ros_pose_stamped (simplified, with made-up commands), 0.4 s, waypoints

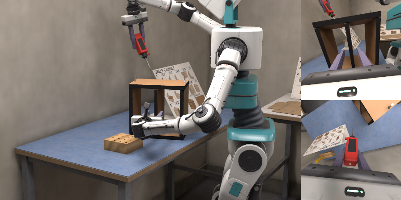R 550 -243 403, -11 -17 -98, 73 65 -19, 42. L 391 99 126, -1 -100 1, -100 1 0, 50. Base. Camera -29 2007 605, 22 -95 -21, -97 -22 0
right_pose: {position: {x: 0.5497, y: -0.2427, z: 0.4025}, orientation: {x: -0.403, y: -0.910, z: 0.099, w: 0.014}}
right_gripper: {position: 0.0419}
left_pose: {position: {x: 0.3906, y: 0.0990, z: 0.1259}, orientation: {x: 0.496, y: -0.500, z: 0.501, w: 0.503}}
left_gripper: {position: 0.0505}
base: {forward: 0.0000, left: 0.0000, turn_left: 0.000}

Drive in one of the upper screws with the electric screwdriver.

right_pose: {position: {x: 0.5420, y: -0.1926, z: 0.4193}, orientation: {x: -0.171, y: -0.984, z: 0.020, w: 0.040}}
right_gripper: {position: 0.0324}
left_pose: {position: {x: 0.3906, y: 0.0992, z: 0.1268}, orientation: {x: 0.498, y: -0.500, z: 0.501, w: 0.501}}
